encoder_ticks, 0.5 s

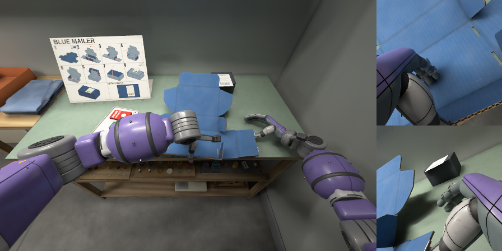R joints 40 34 -7 63 118 -50 -25, 562 -261 31, 17 90 -40, 98 -12 15, 75, tips 15 2 125, 21 92 125, 4 91 126, -12 92 121. L joints 78 22 -78 106 33 -90 75, 443 -10 28, -22 1 -98, -97 3 22, 76, tips 16 -5 124, 21 -97 125, 4 -95 125, -12 -96 122. Torso joints 440. Base. Head 0 50. Camera 158 0 519, 64 0 -77, 0 -100 0
2505,2439,1965,2760,3386,1477,1761,75,15,2,125,21,92,125,4,91,126,-12,92,121,2935,2302,1160,3256,2423,1028,2906,76,16,-5,124,21,-97,125,4,-95,125,-12,-96,122,440,0,0,2048,2048,2617

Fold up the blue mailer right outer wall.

2509,2438,1964,2755,3386,1476,1761,75,14,2,125,21,92,125,4,91,126,-12,92,122,2943,2283,1177,3196,2491,1024,2867,73,16,-12,125,21,-98,125,5,-102,126,-12,-96,122,439,0,0,2048,2048,2617
